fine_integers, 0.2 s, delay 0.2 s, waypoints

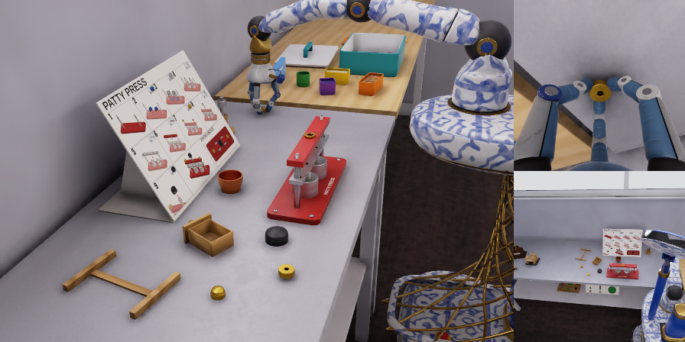R 696 -72 15, 0 1 -100, 87 49 0, 24, tips 0 -18 146, 18 10 146, -18 10 146. Base. Camera 141 1596 669, 29 -85 -45, -95 -31 -3
69568,-7197,1532,-15820,-27041,-140,2371,0,-1827,14634,1769,1011,14644,-1812,1047,14622,0,0,0

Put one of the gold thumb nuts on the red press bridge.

67945,-5076,4912,-13878,-28087,-132,886,0,-1177,14385,970,511,14295,-1011,598,14273,-14,-44,0
